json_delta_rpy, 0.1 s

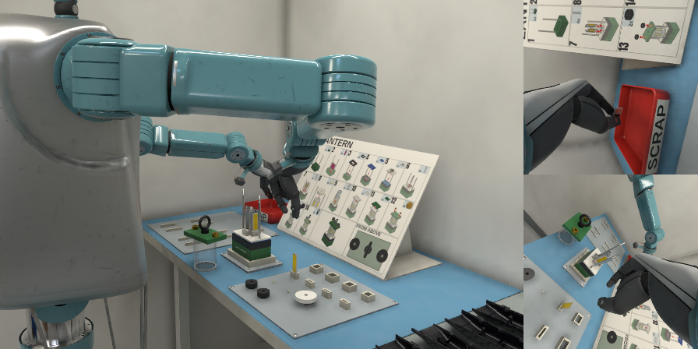R 484 -39 146, 26 -1 -97, 2 100 0, 14, tips 15 27 124, 15 68 126, 6 43 74. L 697 349 67, 30 45 -84, -90 43 -9, 0, tips 15 -40 124, 17 -52 125, 7 -45 63. Base. Camera -137 -911 455, 52 83 -21, 85 -53 1

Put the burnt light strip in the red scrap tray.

{"left": {"position": {"x": 0.6, "y": 1.5, "z": -7.1}}}
